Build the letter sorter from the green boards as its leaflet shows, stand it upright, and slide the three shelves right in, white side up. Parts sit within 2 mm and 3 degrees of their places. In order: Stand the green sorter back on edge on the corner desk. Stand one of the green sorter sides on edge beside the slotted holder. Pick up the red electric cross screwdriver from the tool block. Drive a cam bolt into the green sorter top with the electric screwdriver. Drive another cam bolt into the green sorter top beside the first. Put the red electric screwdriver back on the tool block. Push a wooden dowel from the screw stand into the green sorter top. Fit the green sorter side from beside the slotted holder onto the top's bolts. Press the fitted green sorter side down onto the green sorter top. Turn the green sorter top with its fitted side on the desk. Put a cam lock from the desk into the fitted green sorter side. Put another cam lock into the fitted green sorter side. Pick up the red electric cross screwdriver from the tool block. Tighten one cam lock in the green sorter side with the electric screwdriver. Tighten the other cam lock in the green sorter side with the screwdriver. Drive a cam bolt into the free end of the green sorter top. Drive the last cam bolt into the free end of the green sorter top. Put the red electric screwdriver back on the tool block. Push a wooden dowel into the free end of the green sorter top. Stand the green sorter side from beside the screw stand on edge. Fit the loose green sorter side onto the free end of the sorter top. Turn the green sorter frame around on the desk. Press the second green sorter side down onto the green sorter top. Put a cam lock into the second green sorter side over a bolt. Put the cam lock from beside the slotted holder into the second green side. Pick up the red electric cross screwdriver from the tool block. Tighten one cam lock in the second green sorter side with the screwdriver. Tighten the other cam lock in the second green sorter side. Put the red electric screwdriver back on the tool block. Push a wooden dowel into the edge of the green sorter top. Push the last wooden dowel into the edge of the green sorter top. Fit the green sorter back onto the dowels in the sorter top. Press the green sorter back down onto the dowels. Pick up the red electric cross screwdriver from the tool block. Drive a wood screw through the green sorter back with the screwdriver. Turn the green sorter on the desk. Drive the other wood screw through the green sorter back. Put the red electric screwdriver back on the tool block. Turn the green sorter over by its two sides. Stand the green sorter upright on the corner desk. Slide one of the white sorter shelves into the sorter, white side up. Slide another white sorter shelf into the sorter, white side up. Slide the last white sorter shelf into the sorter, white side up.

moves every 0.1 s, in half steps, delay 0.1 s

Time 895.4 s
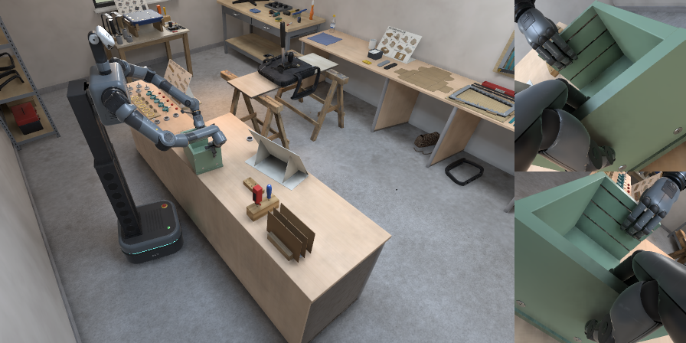C542 R429832659500600500453500588015t517531623i525562625m506563625r486562621e379753588 L396833718500600500454500589014t517467624i525437625m506437625r486437621e313740759

Rt500504501 Lt503475489i499515494m500508496
Rt500505500i500500499 Lt506461478i498526489m500514494r500506498
Rt501509497i499493498m500497499r500499500 Lt507457473i498528486m500516493r501507498
Rt503526489i499482494m500491496r500496499 Lt507458474i498528487
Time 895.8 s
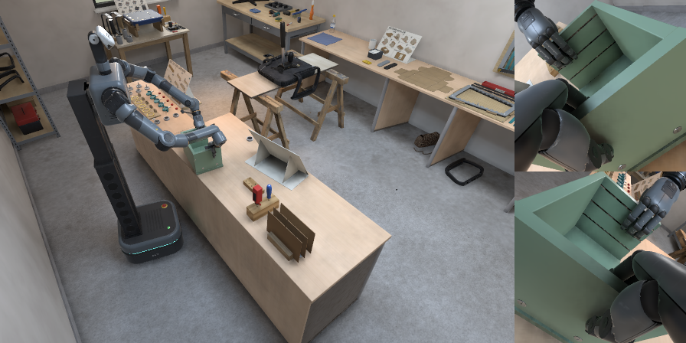C542 R429832659500600500453500588013t517534624i525563625m506564625r486564621e379753588 L396834718500600500454500589009t517464623i525438624m506438624r486437621e313740759

Rt506540477i498474489m500486494r501493498
Rt507544472i498471486m500485493r501492497 Lr501507498
hold
hold
Rt508543473
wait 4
R498498500500500498500 L500498500
R492488494504500492500 L492490496506500492500
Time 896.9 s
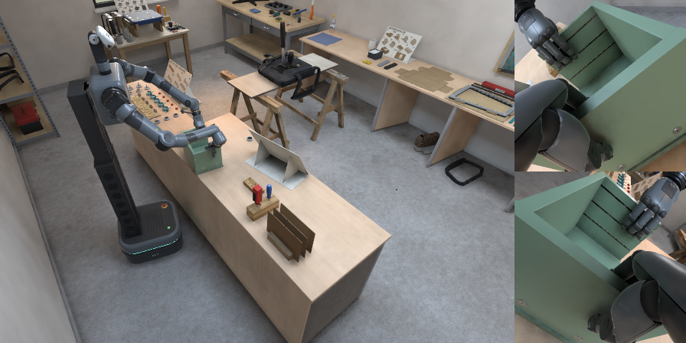C542 R429832659500600500453500588009t516536623i525562625m506562624r486563621e379753588 L396833718500600500454500589009t516464623i525438624m506438624r486438621e313740759

R480478488508500484500 L480480490510500484500
R468468482512500474500 L466470486512500476500r501508497
R458462478514500468500 L456464480516500470500
R454462475516500468500 L452466475516500468500
